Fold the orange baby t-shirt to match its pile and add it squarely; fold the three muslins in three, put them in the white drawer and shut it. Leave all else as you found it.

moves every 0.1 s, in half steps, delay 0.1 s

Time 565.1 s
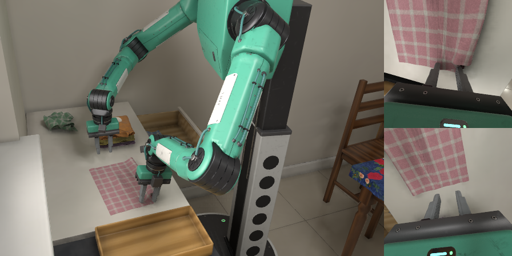C529 R429696548500600501408500462034e447621636 L475710497481598492590521538035e523621424

L506478503
L502476502
L479472491503500494500
L456466481505500489500
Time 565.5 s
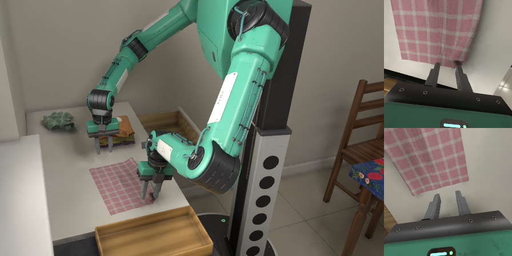C529 R429696548500600501408500462034e447622636 L476706497481598492590520538035e522619423

L441464473506500485500
L442466475506500485500
L465476486
hold
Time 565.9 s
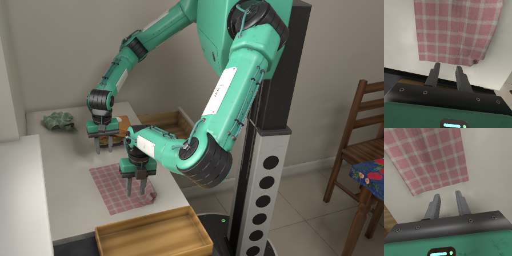C529 R429696548500600501408500462034e447622636 L464699492491600496592510538035e517613421

L504498500500500500500
hold
R500502500 L498500500
R493512493498496500500 L487508492500498498500
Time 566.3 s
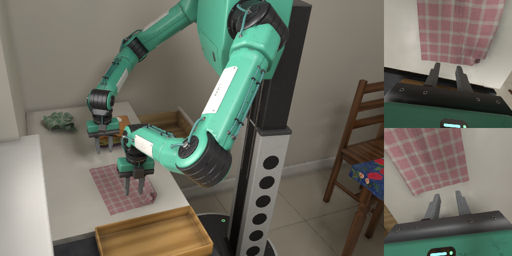C529 R429696548500600501408500462034e447622636 L464698492492600496592509539035e516612421

R487522488498494500500 L476518485502494496500
R484528486500494500500 L470524482503492494500
R484530486500494502500 L470524482503494494500
R484528484500492502500 L468522482503494494500
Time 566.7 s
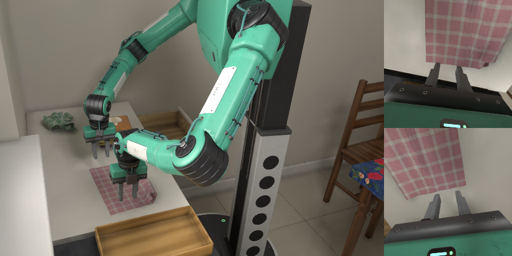C529 R426701545500600500409501458034e447623633 L458703489495600498591506542035e515613422

R482528486500492500500 L470522480503494494500
R482526484498494500500 L470522482503494494500e479500512
R484526486498494502500 L472520485502494496500
R491516491 L481512490500496498500
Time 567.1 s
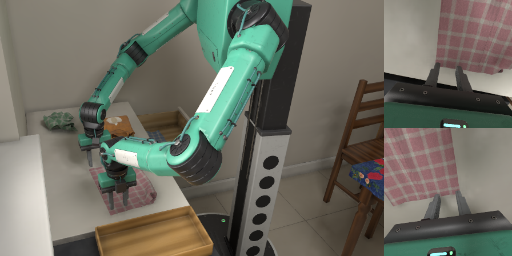C529 R422708542500600500411500454034e447624627 L452708485500600500589500546035e511613424

hold
R502498502500500500500
hold
hold
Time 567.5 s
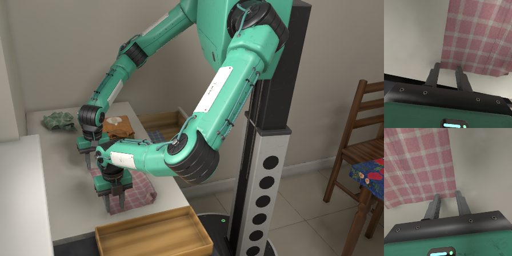C529 R421709541500600500412500453034e447624625 L450709484500600500588500547035e510614425

hold
R502504502 L502504502
R502510502 L502510502
R502512502 L502512502
R502512502 L502512502
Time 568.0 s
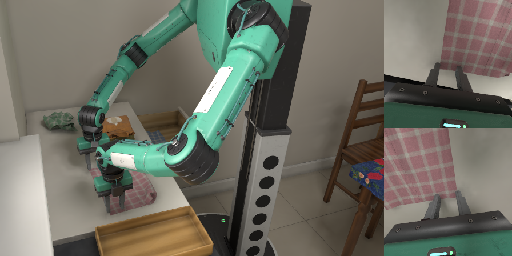C529 R421710541500600500412500453034e448625624 L450710484500600500588500547035e510614425

hold
hold
L502498502502500500497
L502500502502500500496
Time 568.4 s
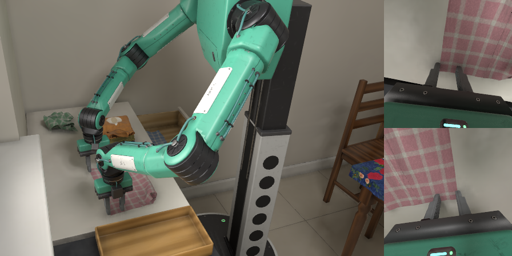C529 R421712541500600500412500453034e448625624 L450712484500600500588500547035e510615426

L502498500
L502498500500498500503
hold
hold
